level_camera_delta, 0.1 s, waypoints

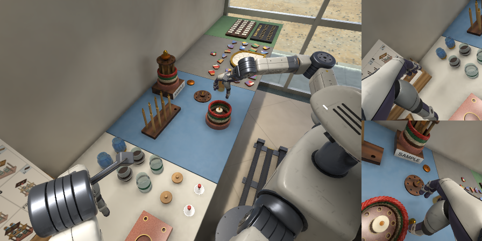R 200 645 786, -1 100 0, -54 0 84, 71, tips 15 4 125, 24 90 125, 6 90 125, -10 40 66, -21 39 60. L -229 462 181, 0 100 0, 68 0 -73, 96, tips 15 12 123, 21 -106 124, 4 -106 125, -13 -107 122, -28 -104 102. Base. Camera 792, -2 74 67, 100 3 0

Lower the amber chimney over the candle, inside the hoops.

R512498555500505499499t500498500i499497500m500496500r500500500l500500500 L500500500 B500499500
